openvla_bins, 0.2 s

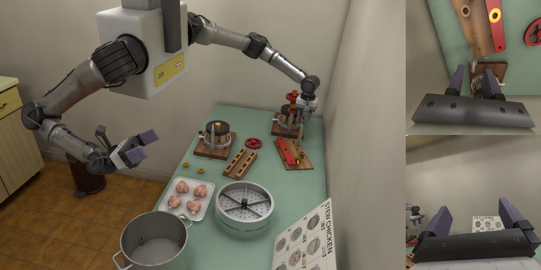R -161 25 884, 86 -36 -36, -17 46 -87, 94. L 506 -92 1525, 0 84 54, -88 -25 40, 37. Base. Camera 1757, 0 -84 -54

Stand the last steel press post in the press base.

128 128 128 128 128 128 255 128 139 135 129 127 129 102 128 128 128
